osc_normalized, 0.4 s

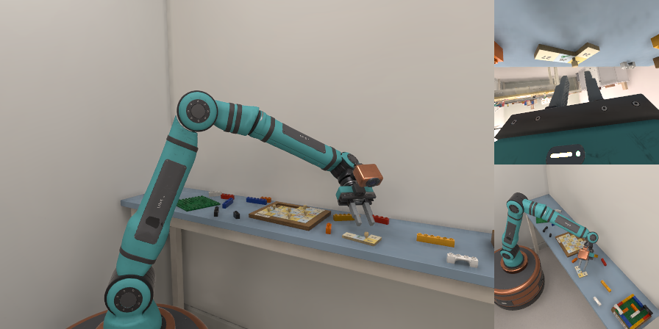R 363 -666 58, -67 -38 -63, 49 -87 0, 30. Camera -596 -708 373, 90 41 -15, 42 -91 0

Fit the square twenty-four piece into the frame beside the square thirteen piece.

[-0.052, -0.038, -0.149, 0.000, 0.000, 0.000, 0.45]
